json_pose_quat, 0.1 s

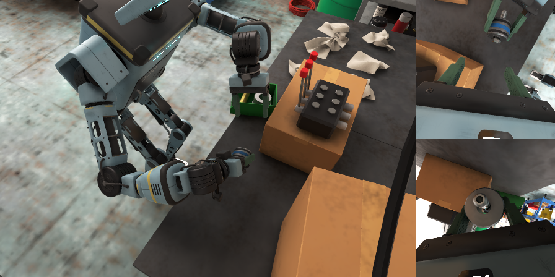R 576 -187 111, 20 86 -48, -85 -9 -52, 63. L 551 -89 218, 33 -30 -90, -94 -19 -29, 79. Camera 733 -675 870, -30 52 -80, 87 50 0
{"right": {"position": [0.576, -0.187, 0.111], "rotation": [0.479, -0.716, 0.475, 0.179], "gripper": 0.063}, "left": {"position": [0.551, -0.089, 0.218], "rotation": [0.003, 0.736, -0.637, 0.229], "gripper": 0.079}}

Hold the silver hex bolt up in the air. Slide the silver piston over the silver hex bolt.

{"right": {"position": [0.578, -0.221, 0.114], "rotation": [0.451, -0.688, 0.533, 0.201], "gripper": 0.053}, "left": {"position": [0.550, -0.087, 0.231], "rotation": [0.003, 0.736, -0.637, 0.228], "gripper": 0.110}}
